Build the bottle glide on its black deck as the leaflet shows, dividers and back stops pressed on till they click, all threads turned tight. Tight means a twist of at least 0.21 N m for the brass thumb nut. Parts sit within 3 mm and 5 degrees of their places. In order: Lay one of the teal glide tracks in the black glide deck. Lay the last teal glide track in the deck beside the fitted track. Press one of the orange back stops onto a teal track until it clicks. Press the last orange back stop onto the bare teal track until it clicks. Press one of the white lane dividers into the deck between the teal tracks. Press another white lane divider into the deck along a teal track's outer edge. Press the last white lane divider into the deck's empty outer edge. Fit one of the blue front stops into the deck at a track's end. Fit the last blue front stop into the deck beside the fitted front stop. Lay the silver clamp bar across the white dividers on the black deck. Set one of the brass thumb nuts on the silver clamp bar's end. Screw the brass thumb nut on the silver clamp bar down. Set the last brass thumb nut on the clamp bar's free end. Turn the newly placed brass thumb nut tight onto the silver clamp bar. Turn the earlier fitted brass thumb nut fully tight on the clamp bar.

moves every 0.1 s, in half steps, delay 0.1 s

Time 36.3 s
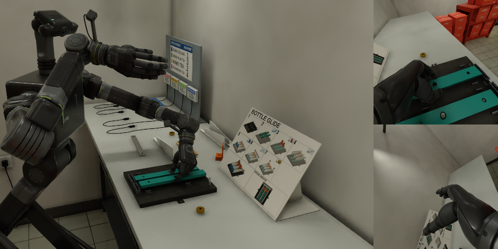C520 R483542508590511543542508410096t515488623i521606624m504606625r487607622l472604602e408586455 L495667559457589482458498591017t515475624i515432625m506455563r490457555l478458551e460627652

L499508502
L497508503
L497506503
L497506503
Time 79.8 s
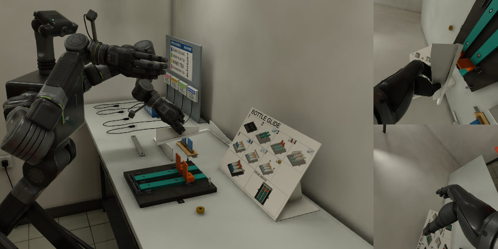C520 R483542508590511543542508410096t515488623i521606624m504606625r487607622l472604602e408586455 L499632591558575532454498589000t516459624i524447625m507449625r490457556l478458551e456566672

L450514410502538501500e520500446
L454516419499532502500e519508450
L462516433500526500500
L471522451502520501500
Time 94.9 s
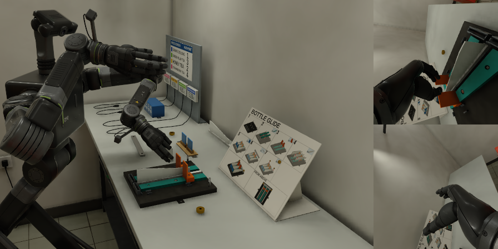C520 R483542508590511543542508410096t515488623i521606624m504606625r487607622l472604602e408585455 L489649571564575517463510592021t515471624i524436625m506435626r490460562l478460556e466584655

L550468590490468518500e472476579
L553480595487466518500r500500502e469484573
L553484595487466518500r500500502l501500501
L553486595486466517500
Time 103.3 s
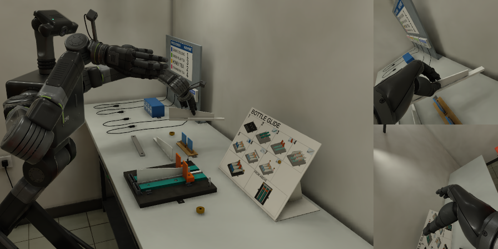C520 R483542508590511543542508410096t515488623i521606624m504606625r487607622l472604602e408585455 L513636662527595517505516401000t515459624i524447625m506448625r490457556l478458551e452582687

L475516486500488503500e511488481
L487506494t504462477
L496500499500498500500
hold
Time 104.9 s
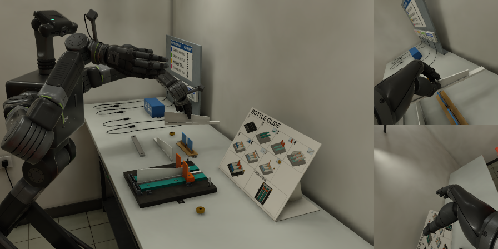C520 R483542508589511543543508410096t515488623i521606624m504606625r487607622l472604602e408586454 L509639660525595518511516402000t515459624i524447625m506448625r490457556l478458551e452581684

B498468511
B498462512
B498456514
B498449517
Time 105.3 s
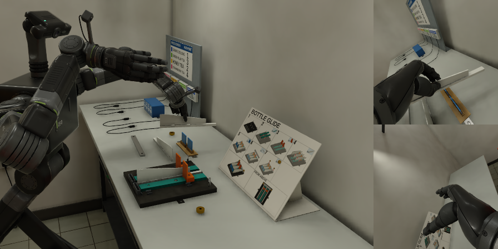C520 R483542496588511546545508411096t515488623i521606624m504606625r487607622l472604602e409586442 L504639649524595519514516402000t515459624i524447625m506448625r490457556l478458551e447580674

B498444519
B498441520
B498438521
B498435522
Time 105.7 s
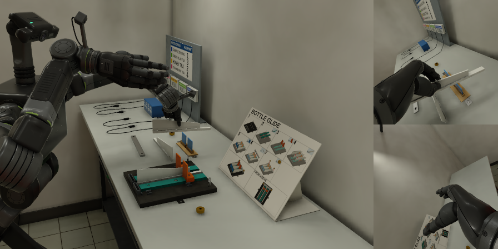C520 R484542477585511552551508415096t515488623i521606624m504606625r487607622l472604602e415586416 L495639630523595521520516403000t515459624i524447625m506448625r490457556l478458551e436581649

B498435522
B498435521
B498436521
B498439521
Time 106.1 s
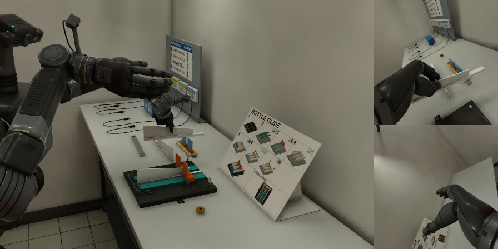C520 R486542458582511557556508418096t515488623i521606624m504606625r487607622l472604602e420586397 L489639612522595522526516405000t515459624i524447625m506448625r490457556l478458551e430581631

B498441520
Lt503463477i494520489 B498445518
B498449517
B498456515
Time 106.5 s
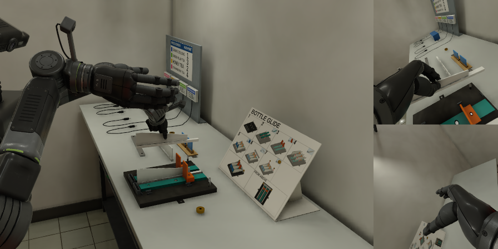C520 R490542440578511561561508421096t515488623i521606624m504606625r487607622l472604602e427586374 L483639594520595523531516406000t515459624i524447625m506448625r490457556l478458551e423581609

B498462512
B498469510
B499476508
B500484506
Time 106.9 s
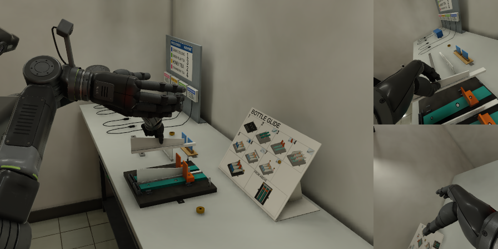C520 R493543428576511564564508424096t515488623i521606624m504606625r487607622l472604602e433585358 L480639582519595524535516408000t515459623i524448624m506448625r490457556l478458551e418581592

hold
hold
hold
hold
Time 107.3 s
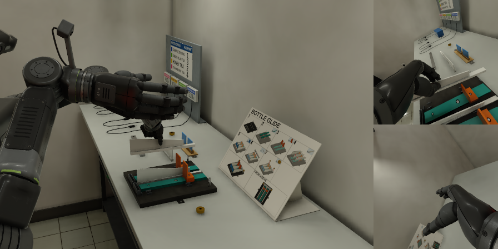C520 R493542427575511565564508424096t515488623i521606624m504606625r487607622l472604602e434585357 L480639581519595524535516408000t515459623i524448624m506448625r490457556l478458551e418581590

hold
hold
hold
hold
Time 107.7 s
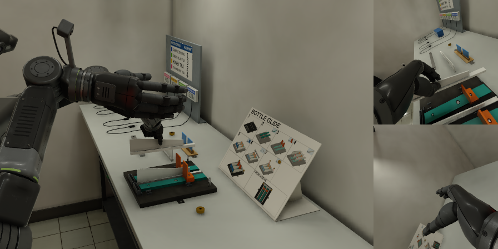C520 R493542427576511565564508424096t515488623i521606624m504606625r487607622l472604602e434586357 L480639581519595524535516408000t515459623i524448624m506448625r490457556l478458551e418581590

hold
L501500508497494500500
L504500514494488500500e503496497
L502500510496488499500e504494495
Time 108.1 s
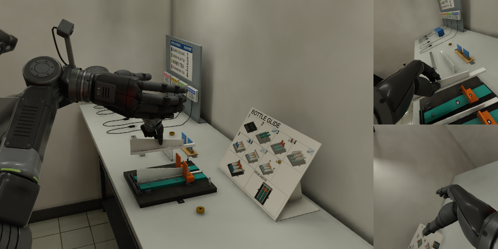C520 R493542428576511565564508424096t515488623i521606624m504606625r487607622l472604602e434586357 L480639582519595524538515409000t515459623i524448624m506448625r490457556l478458551e418581590

L499498504e503496497
L497498500e500500500
Le500500500
hold
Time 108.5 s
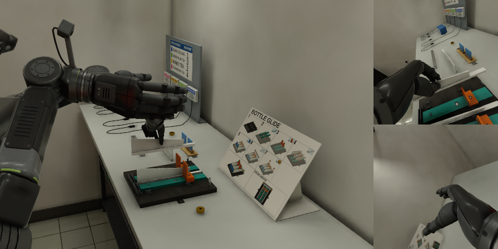C520 R493543427575511565564508424096t515488623i521606624m504606625r487607622l472604602e434586357 L480640583518596523541514410000t515459623i524448624m506448625r490457556l478458551e419580590

hold
L497502500497500500500
L497508500
L497524500
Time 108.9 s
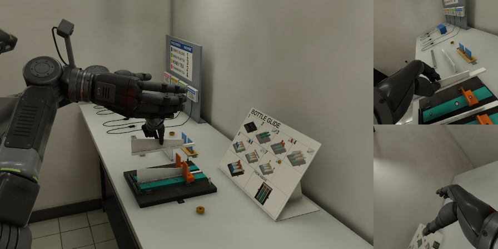C520 R493542428575511565564508424096t515488623i521606624m504606625r487607622l472604602e434585357 L480640583518596522541513410000t515459623i524448624m506448625r490457556l478458551e419580590

L497540500
L497552500
L497558500
L499552502e505520497
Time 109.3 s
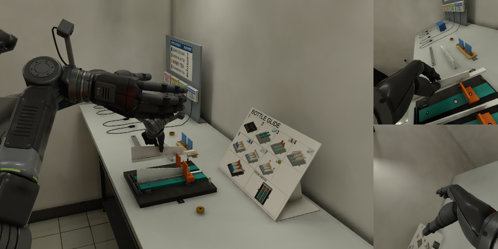C520 R493542428575511565564508424096t515488623i521606624m504606625r487607622l472604602e434585357 L480649583518596522541513410000t515459623i524448624m506448625r490457556l478458551e420584590

L498544499e507514495
L498534499
L496526499
L499510502
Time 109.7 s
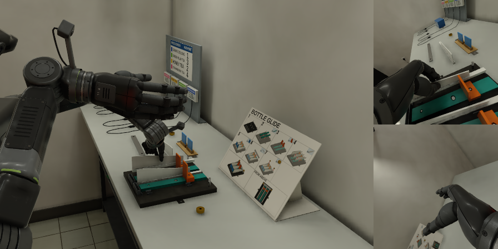C520 R493543428575511565564508424096t515488623i521606624m504606625r487607622l472604602e434586357 L480659583518596522541513410000t515459623i524448624m506448625r490457556l478458551e421588589

L497504500
hold
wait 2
L500498500
L500502500503500500500
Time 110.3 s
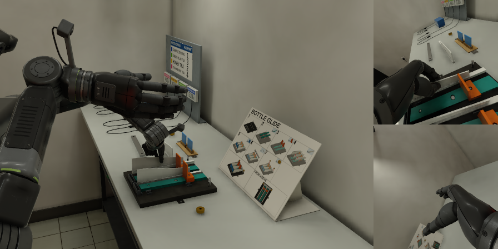C520 R493542428575511565564508424096t515488623i521606624m504606625r487607622l472604602e434586357 L480660583518596522541513410000t515459623i524448624m506448625r490457556l478458551e422589588

L498504499
L498508499
L498508499
L497510500
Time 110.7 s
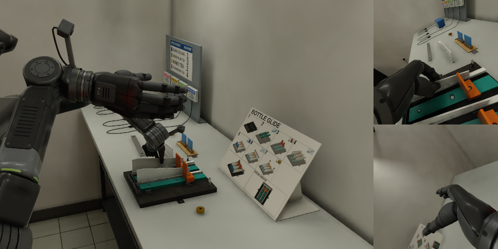C520 R493542428575511565564508424096t515488623i521606624m504606625r487607622l472604602e434586357 L481661583518596523541514410000t515459623i524448624m506448625r490457556l478458551e422590588

L497508500
L497508500
L497508500
L497510500
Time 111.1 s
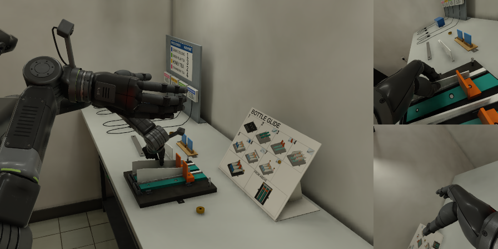C520 R493542428575511565564508424096t515488623i521606624m504606625r487607622l472604602e434586357 L480663583518596523541514410000t515459623i524448624m506448625r490457556l478458551e423591588

L499514502
L497518503
L497520503t504463478m498521486
hold
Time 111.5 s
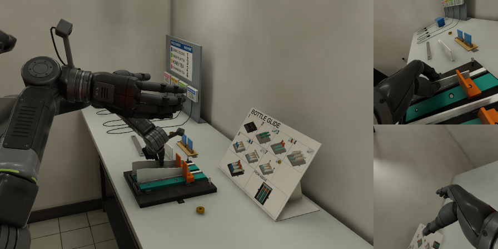C520 R493542427576511565564508424096t515488623i521606624m504606625r487607622l472604602e434586357 L480664583519595524542514410000t515459623i524448624m506448625r490457556l478458551e423592588

hold
L499512502t504469484i496514493m498516491
L499506502t501489496i498505498m499506497
L499502502t500501500i499500500m499500500
L502500501t499501500i499499500m499499500
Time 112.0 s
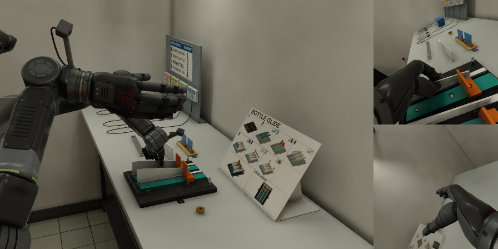C520 R493542427576511565564508424096t515488623i521606624m504606625r487607622l472604602e434586357 L480664583518596523542514410000t515460624i525447625m507447625r490457556l478458551e423592588

L500496500t499501500i500498500m500499500
L500492500t500502500i500498500m500498500
L497476500t500505500i500494500m500493500r500501501l500501501
L497462503500502500500t500509500i500491500m500489499r500503503e492476506
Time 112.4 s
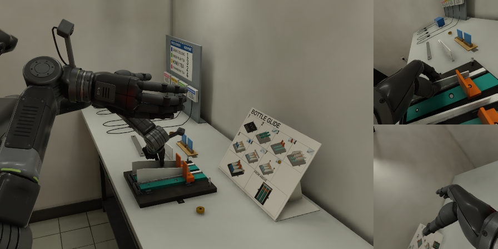C520 R493542428576511565564508424096t515488623i521606624m504606625r487607622l472604602e434586357 L481662583518596523541514410005t515463624i524444625m506443626r490458556l478458551e422591588

L499456520498512506500i500493500m500492499r500502506l501502505e483468514
L497460540495524515500m500496500r500501504l501501504
L499466557492536522500i500499501r500500503l501501506
L499476565492544528500r500500502
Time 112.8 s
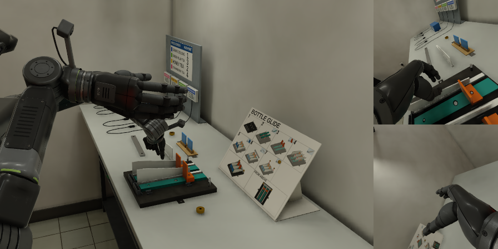C520 R493542427575511565564508424096t515488623i521606624m504606625r487607622l472604602e434586357 L480655588514597519530514406020t514470624i524437625m506435625r490460561l478460555e419586591

L501480569495548530500r500500502l500501504
L502482565497550531500i499500500r500500502l500500502
L503482561500550531500t500500501r500500502e469484518
L500484558504550532500r500500502e476486513
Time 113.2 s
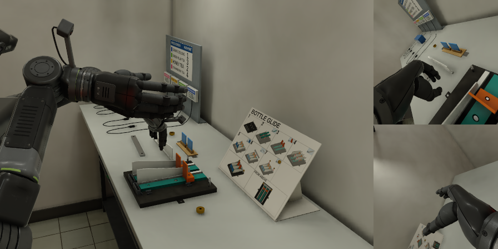C520 R493542428575511565564508424096t515488623i521606624m504606625r487607622l472604602e434586357 L480651601498599513493513401020t515471624i524436626m506435625r490460564l478461559e410583597

L502486557507552532500r500500502e477488512
L500492555508550531500e480496512
L502492557512550529500e477508515
L499500557515550529500e476518516
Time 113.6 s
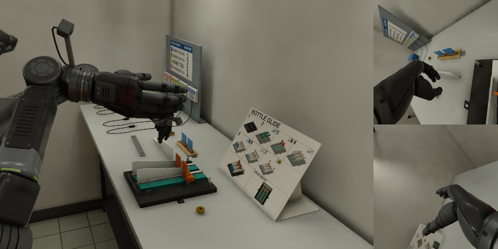C520 R493542428575511565564508424096t515488623i521606624m504606625r487607622l472604602e434586357 L481649614481596521456511411020t515471625i523436626m506435625r490460566l478461560e405581599

L497508556519552527500
L497508556520550525500e473518516
L497510556523550522500
L497510556523548519500
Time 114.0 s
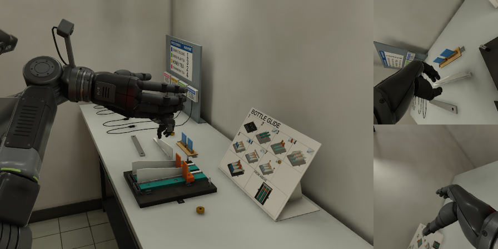C520 R493542428575511565564508424096t515488623i521606624m504606625r487607622l472604602e434586357 L480650626474587542425510434020t515471625i523436626m506435625r490460566l478461560e400584603

L496510554523544517500
Re501500498 L496512554522540514500e467522514
L497516547518532510500
L496522541513522506500
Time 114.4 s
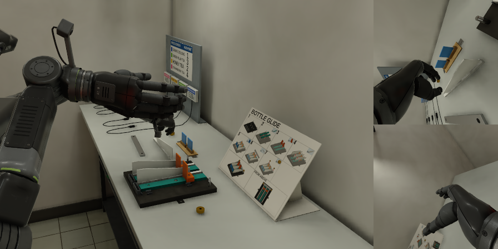C520 R493542428575511565564508424096t515488623i521606624m504606625r487607622l472604602e434586357 L480653639480576562408508461020t515471625i523436626m506435625r490460566l478461560e394587605

L498526527507512501500
L498528514
L499518504
hold
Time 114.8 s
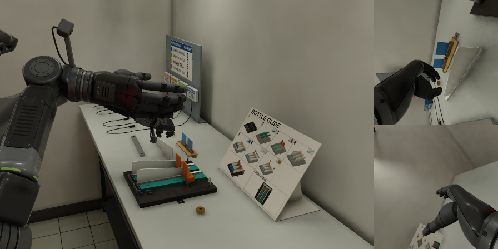C520 R493542428576511565564508424096t515488623i521606624m504606625r487607622l472604602e434586357 L480659644484573566405508469020t515471625i523436626m506435625r490460566l478461560e392591606

L500498497500500500500
hold
hold
hold
L498516499
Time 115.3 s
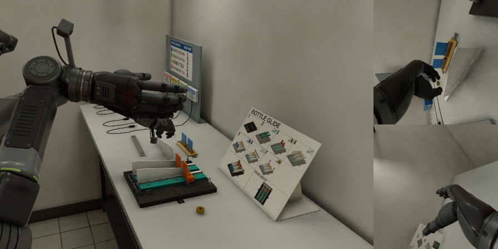C520 R493542428575511565564508424096t515488623i521606624m504606625r487607622l472604602e434586357 L480659644484573566405508469020t515471625i523436626m506435625r490460566l478461560e393591606

L497532497
L497538497
L500534497
L500526497
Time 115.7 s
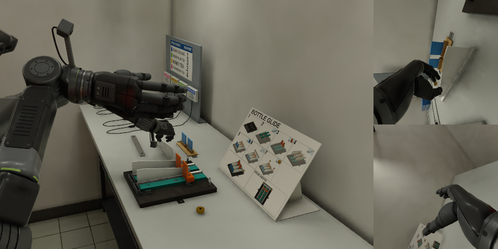C520 R493542428575511565564508424096t515488623i521606624m504606625r487607622l472604602e434586357 L480664644484573566405508469020t515471625i523436626m506435625r490460566l478461560e394593606

L498518499t500496500i500504500m500503500
L498508499t500494500i500506500m500505500
L498502499t500494500i500506500m500505500
Lt500494500i500506500m500505500
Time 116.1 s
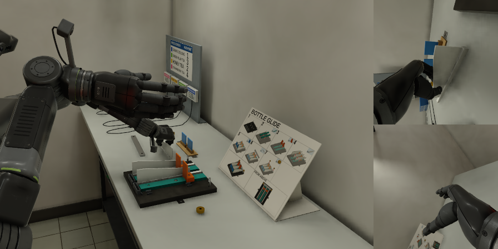C520 R493542428575511565564508424096t515488623i521606624m504606625r487607622l472604602e434586357 L480669644484573566405508469015t515468625i523439626m506438625r490460566l478461560e396595605

Lt500494500i500506500m500505500
Lt500494500i500507500m500505500
Lt500494500m500505500
Lt500498499i500502499m500505500
